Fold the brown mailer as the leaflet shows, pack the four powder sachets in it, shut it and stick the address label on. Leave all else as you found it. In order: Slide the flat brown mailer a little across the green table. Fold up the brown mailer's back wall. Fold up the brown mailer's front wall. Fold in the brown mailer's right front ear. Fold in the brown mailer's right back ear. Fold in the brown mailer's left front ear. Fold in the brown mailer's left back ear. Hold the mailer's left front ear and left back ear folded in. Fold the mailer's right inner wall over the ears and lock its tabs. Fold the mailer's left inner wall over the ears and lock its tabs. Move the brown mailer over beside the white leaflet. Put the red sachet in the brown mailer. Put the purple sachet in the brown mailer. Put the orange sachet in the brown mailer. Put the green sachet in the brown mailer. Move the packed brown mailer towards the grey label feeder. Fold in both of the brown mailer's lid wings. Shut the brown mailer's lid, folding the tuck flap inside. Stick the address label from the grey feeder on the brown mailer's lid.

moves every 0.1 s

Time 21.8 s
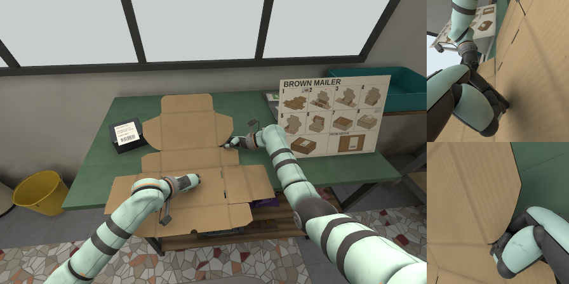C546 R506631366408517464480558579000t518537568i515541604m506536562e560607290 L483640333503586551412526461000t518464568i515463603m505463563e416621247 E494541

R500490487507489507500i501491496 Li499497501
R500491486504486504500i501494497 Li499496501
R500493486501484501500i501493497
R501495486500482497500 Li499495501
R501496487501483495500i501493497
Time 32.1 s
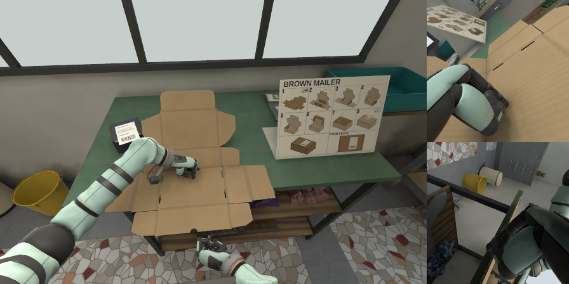C546 R498644291496553585400500495000t517536568i515536603m505536563e587623222 L482640340519598495407516467000t518463567i514460605m505463563e416605274 E494541

R495501520
R498490517499500500500
R499484510495501500500
R500481504491502500500
R499480504490503500500i499502501
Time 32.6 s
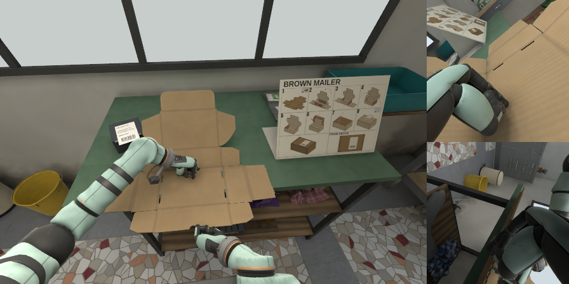C546 R496639298497560580400500497000t517536568i515536603m505536563e584625231 L482640340519598495407516467000t518463567i514460605m505463563e416605274 E494541

R499480506489503500500i499503501
R499481508489503500500i499504501
R499482510489503500500
R499482512489503500500t501501500i499505502
R498483514488504500500
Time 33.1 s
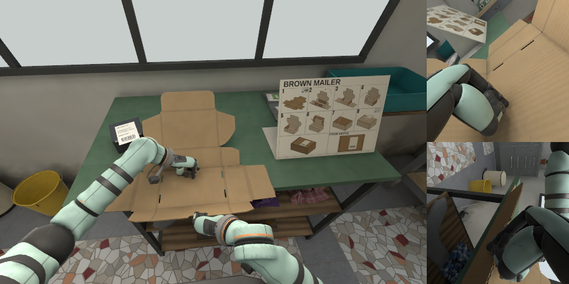C546 R496631301501574568400500501000t517536568i515537603m505536563e575627238 L482640340519598495407516467000t518463567i514460605m505463563e416605274 E494541

R498486515487504500500i499506502e478502526
R498487516487503500500i498507502e486498534
R499488518488503500500i498508502e491494537
R499490519488503501500e494492537 Li499496501
R498493519488503501500i498507502e494492533
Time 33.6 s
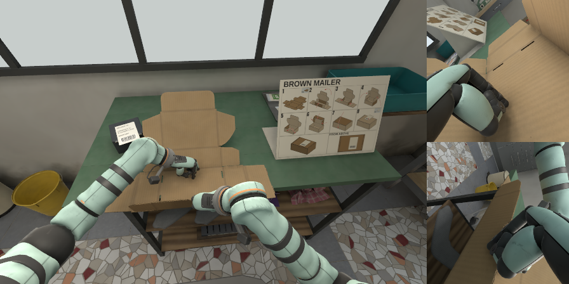C546 R495626310503589546400500507000t518537568i515539604m505536563e568626256 L482640339519598495407516467000t518463567i514460605m505463563e416605274 E494541

R498495519487503501500i498508502e496490531
R499498520487504501500i498507502e500488532 Li499495502
R499500520487504501500e500489527 Li499494502
R499502518488503502500 Li499495501
R499503517489503502500 Li499496501
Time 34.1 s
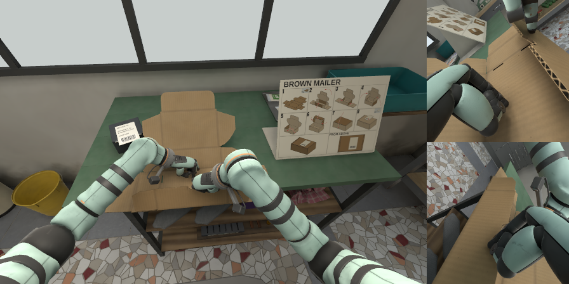C546 R494627319503597524401500513000t518537568i514542605m505536563e566620270 L482640339519598495407516467000t518463567i514459605m505463563e416605274 E494541

R500504516489503502500i499504501 Li499497501
R500506514490502502500 Li499493502
R500506511492502501500 Li499495502
R500506509494502501500 Li499497501
R501504506i499503501
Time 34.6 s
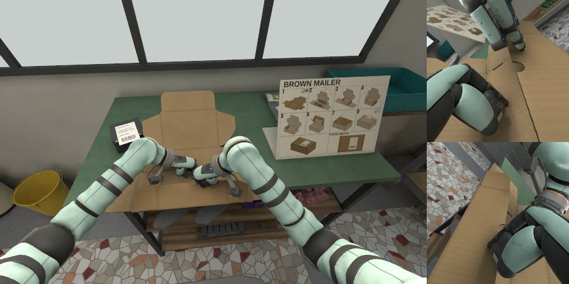C546 R494629325501600509401500517000t518537568i514541605m505536563e565617276 L482640340519598495407516467000t518463567i514459605m505463563e416605274 E494541

R502502502501500500500i499503501
R503496493508499498500i499503501
R503491484514497497500
R503491481514497498500e505509483
R502494482512498499500i500501500e503509483
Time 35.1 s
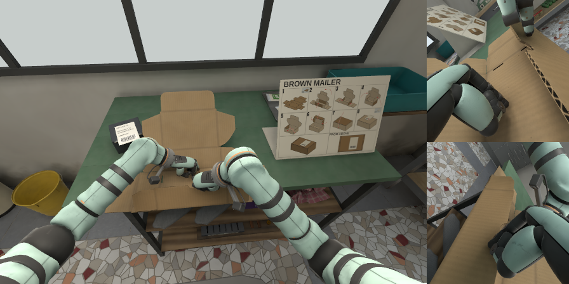C546 R494626319503596526401499513000t518537568i514543605m505536563e566620271 L482640339519598495407516467000t518463567i514460605m505463563e416605273 E494541

R501496484510498498500i500499500e504507485
R502498484510497498500i500501500
R502500481513496499500i499500500
R502503477515496499500
R502504479514497499500i500497499
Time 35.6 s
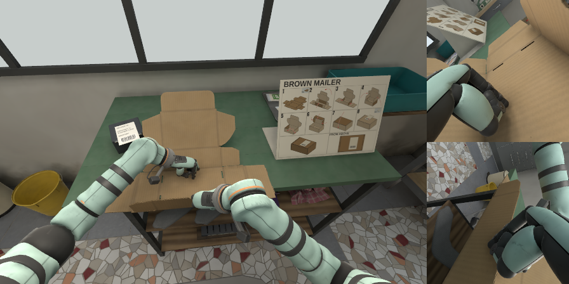C546 R495626309503587549400500507000t518537568i514542605m505536563e571624260 L482640339519598495407516467000t518463567i514460605m505463563e416605274 E494541

R502505483511497499500i500498499
R501506486510497499500
R502506488509498501500 Li500498501
R507504491504501507500i500498500
R513502495500504513500
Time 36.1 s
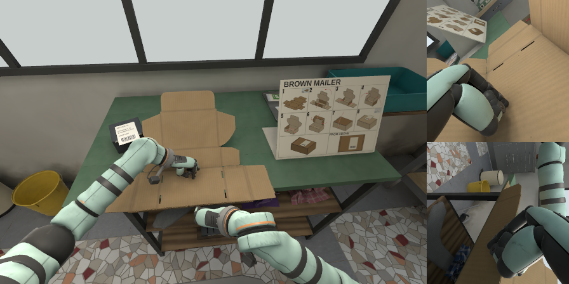C546 R498629303498579561400493506000t518537568i515540604m505536563e580625249 L482640339519598495407516467000t518463567i515460605m505463563e416605274 E494541

R515500496499505516500
R515500496498506517500i500501500
R514500496498506517500
R514500496499505517500
R515500497499505517500i500499500
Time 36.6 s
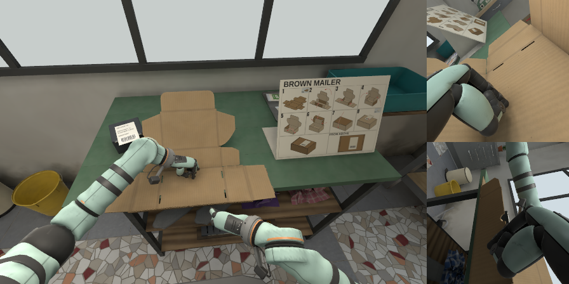C546 R505629301478577560409462517000t518537568i515540604m505536563e593621234 L482640339519598495407516467000t518463567i515460605m505463563e416605274 E494541

R515501497499505517500
R514501496499505516500i500499500
R514501496499506516500i500501500 Li499498500
R514502498499506517500
R513502500499505517500
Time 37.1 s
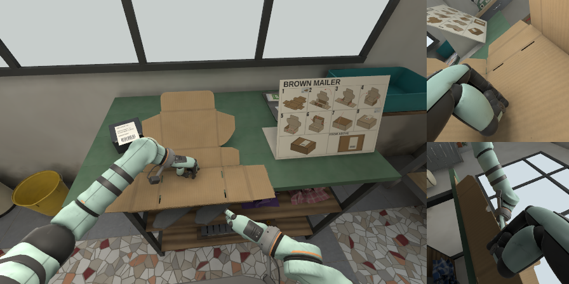C546 R512630300461569561428436526000t518537568i515538604m505536563e601615221 L482640340519598495407516467000t518463567i514459604m505463563e416605274 E494541

R513504503498505516500 Li498494502
R514505504498506516500i500501501 Li499499501
R514505504499506517500 Li499495501
R513504504499506517500 Li499498500
R513504505499505516500i500501500
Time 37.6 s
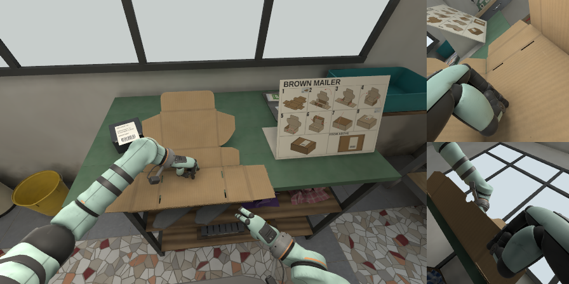C546 R519633302447556563455418535000t518537568i515539604m505536563e604612217 L482640340519598495407516467000t518463567i515461604m505463563e416605274 E494541

R513505505499505516500 Li499497500
R513505504499506517500
R513505504499506517500i500499500
R513505504498506516500
R512504504498505515500i500499500
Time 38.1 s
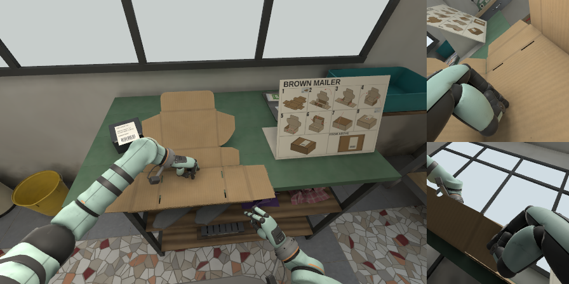C546 R527635305438540568486410541000t518537568i515539604m505536563e604612217 L482640339519598495407516467000t518463568i515461604m505463563e416605274 E494541

R507502502500503509500i500501500
hold
hold
Li499496501
Ri499501501
R499498500
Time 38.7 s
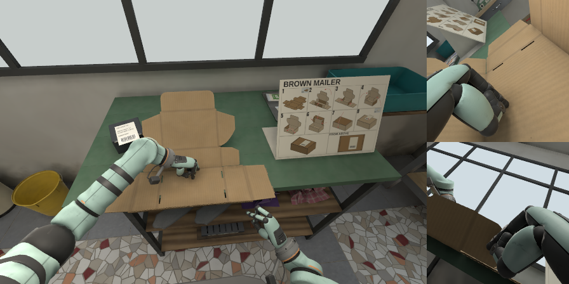C546 R528636305438537569491409540000t518537568i515538604m505536563e603613217 L482640339519598495407516467000t518463568i515461604m505463563e416605274 E494541

R498498500
Ri500501501
hold
Li499495501
hold
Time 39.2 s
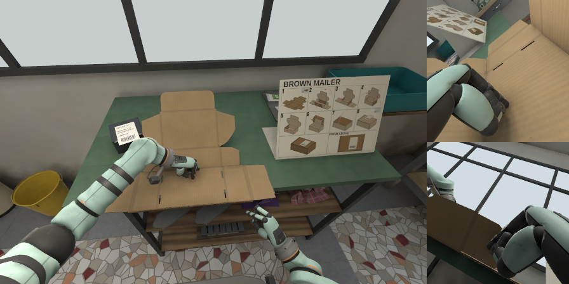C546 R528636305438537569491409540000t518537568i515539604m505536563e602613217 L482640339519598495407516467000t518463568i515461604m505463563e416605274 E494541

R500496505498499500500
R502491516497497500500
R502489522495495499500
R501489522492494498500 Li499495502
R498490520490493497500
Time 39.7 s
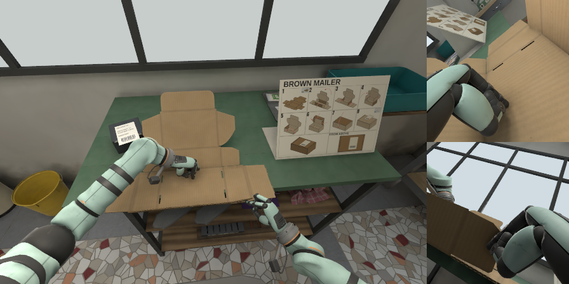C546 R528632313434543561487413547000t518537568i515538604m505536563e607611225 L482640339519598495407516467000t518463568i515461604m505463563e416605274 E494541

R494490518489492497500
R491490517489492497500 Li499496501
R488491516490492496500 Li499497501
R486492515491492496500
R484494513490492496500
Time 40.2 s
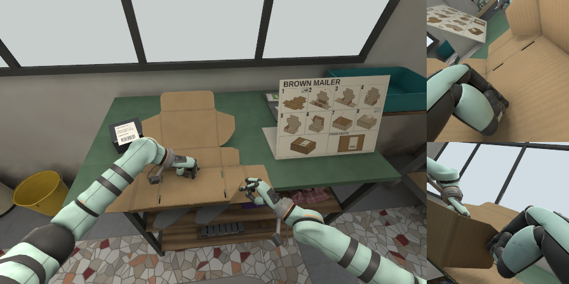C546 R523629321429556543475424559000t518537568i515537604m505536563e611607241 L482640340519598495407516467000t518463567i514460604m505463563e416605274 E494541

R481496511490490496500i499503501 Li499496501
R479499508490488496500
R479500506489487495500i499503501
R480501504489486495500i499504501 Li499494502
R480502500489485495500
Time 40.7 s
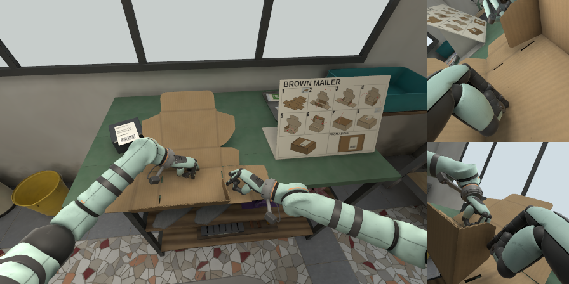C546 R511629325428569511453440565000t518537568i514540605m505536563e613595268 L482640339518598495407516467000t518463567i515461604m505463563e416605273 E494541

R481504497489486494500
R484504496490487494500i499504501
R488502495493489495500
R492501495494491495500i499505501
R492501495494491496500
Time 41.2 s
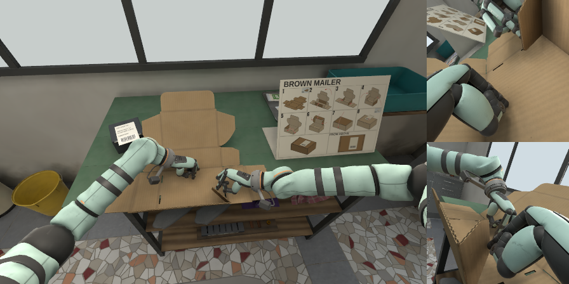C546 R504632323434574486436455562000t518537568i514540605m505536563e606572293 L482640339519598495407516467000t518463567i514460605m505463563e416605273 E494541

R492501494494490496500
R492502493494490495500
R493502493494490495500
R494502493494490495500
R496501494496493496500
